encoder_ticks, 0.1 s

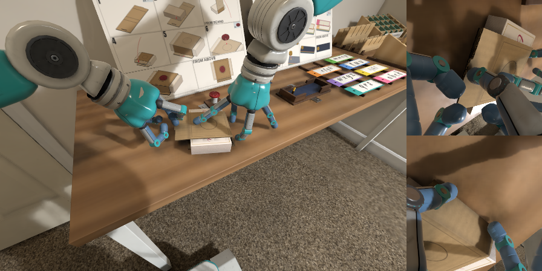R joints 79 58 -111 115 71 -43 -81, 376 -229 18, 5 14 -99, -94 34 0, 46, tips 0 -30 123, 96 0 108, 0 29 123, -96 0 109. L joints 50 16 -61 85 -118 54 25, 425 -94 45, 7 -64 -77, 75 -47 46, 6, tips 0 0 123, 19 0 91, 0 -20 91, -19 0 91. Torso joints 446. Base. Head -25 45. Camera 150 -35 280, 63 -30 -71, -43 -90 0
2952,2712,791,3359,2851,1555,1128,46,0,-30,123,96,0,108,0,29,123,-96,0,109,2619,2225,1355,3012,702,2668,2336,6,0,0,123,19,0,91,0,-20,91,-19,0,91,446,0,0,2048,1758,2564

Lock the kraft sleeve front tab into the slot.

2953,2711,790,3357,2852,1554,1128,46,0,-30,123,96,0,108,0,29,123,-97,0,106,2613,2211,1347,2986,702,2654,2321,6,0,0,123,19,0,91,0,-20,92,-19,0,91,445,0,0,2048,1758,2563
